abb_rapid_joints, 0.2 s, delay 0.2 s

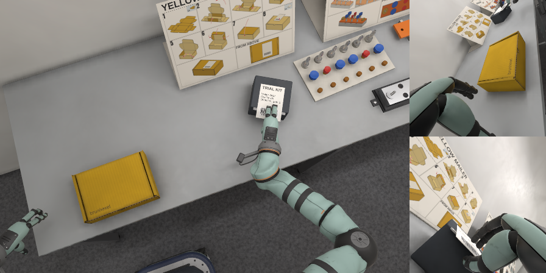R joints 25 78 -45 102 -4 -68 132, 547 -510 928, 61 -36 -71, 61 -35 71, 24, tips 13 21 105, 18 57 105, 3 58 105. L joints 28 46 -3 131 98 -111 44, 421 209 1001, 4 -3 -100, -76 65 -5, 81, tips 13 11 103, 18 -90 104, 3 -89 105. Torso joints 260. Base. Camera 271 -212 1932, 26 -9 -96, -32 -95 0
T_ROB_R: MoveAbsJ [25.1,78.2,-45.3,101.6,-3.8,-68.3,131.6], vmax, fine, tool0;
T_ROB_R: g_MoveTo 23.8;
T_ROB_R: Set_thumb [12.6,21.1,104.6];
T_ROB_R: Set_index [17.7,57.5,105.2];
T_ROB_R: Set_middle [3.4,57.5,105.4];
T_ROB_L: MoveAbsJ [28.1,46.3,-3.3,130.6,98.1,-110.9,43.8], vmax, fine, tool0;
T_ROB_L: g_MoveTo 80.6;
T_ROB_L: Set_thumb [12.9,10.6,103.2];
T_ROB_L: Set_index [18.0,-89.5,104.1];
T_ROB_L: Set_middle [3.4,-89.3,105.4];
Set_torso [260.3];
Set_base [0.0,0.0,0.0];

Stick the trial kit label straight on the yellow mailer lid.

T_ROB_R: MoveAbsJ [24.5,79.2,-44.7,103.3,-2.8,-69.3,131.6], vmax, fine, tool0;
T_ROB_R: g_MoveTo 8.8;
T_ROB_R: Set_thumb [12.6,28.5,104.6];
T_ROB_R: Set_index [17.7,50.5,105.2];
T_ROB_R: Set_middle [3.4,48.7,105.4];
T_ROB_L: MoveAbsJ [28.2,46.4,-3.4,130.5,98.1,-111.0,43.9], vmax, fine, tool0;
T_ROB_L: Set_thumb [12.9,10.8,103.5];
T_ROB_L: Set_index [17.7,-89.1,104.6];
T_ROB_L: Set_middle [3.2,-89.5,105.3];
